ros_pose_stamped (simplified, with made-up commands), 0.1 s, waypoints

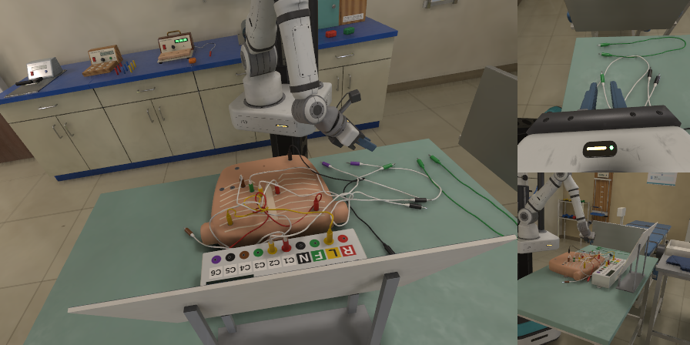R 268 419 896, -44 63 -65, 81 58 1, 24. Base. Camera 992 486 1374, -67 -41 -62, -42 90 -14
pose: {position: {x: 0.2677, y: 0.4191, z: 0.8962}, orientation: {x: -0.411, y: -0.809, z: -0.198, w: 0.371}}
gripper: {position: 0.0240}
base: {forward: 0.0000, left: 0.0000, turn_left: 0.000}

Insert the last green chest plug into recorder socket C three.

pose: {position: {x: 0.2580, y: 0.4323, z: 0.8410}, orientation: {x: -0.421, y: -0.804, z: -0.193, w: 0.374}}
base: {forward: -0.0011, left: 0.0000, turn_left: 0.001}
